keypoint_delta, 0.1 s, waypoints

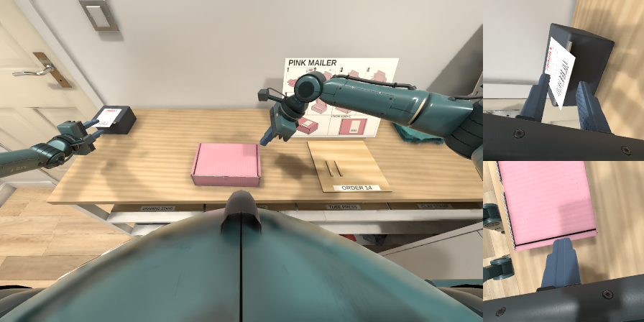R 73 412 392, -43 90 2, 2 -1 100, 0. L -564 467 521, 5 31 95, -2 95 -31, 34. Base. Head 0 53. Camera 1372, 0 80 60, 100 0 0

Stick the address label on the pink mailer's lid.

R499499501502501493502501502 L502500518499499501498499500 B500500500 E500500
